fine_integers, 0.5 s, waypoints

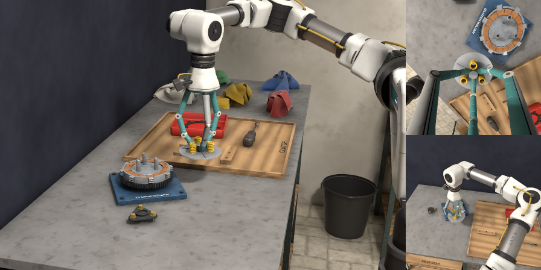R 535 -39 114, 0 0 -100, 46 -89 0, 18, tips 0 -16 199, 13 8 199, -13 8 198. Base. Camera 274 1241 609, 18 -92 -34, -98 -20 2
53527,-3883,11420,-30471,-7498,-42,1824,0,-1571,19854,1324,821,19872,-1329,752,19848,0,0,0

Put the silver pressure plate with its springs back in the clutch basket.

63929,-337,12451,-30534,-7513,12,327,0,-84,19383,-583,-373,19096,536,-337,19055,-11,1,-1
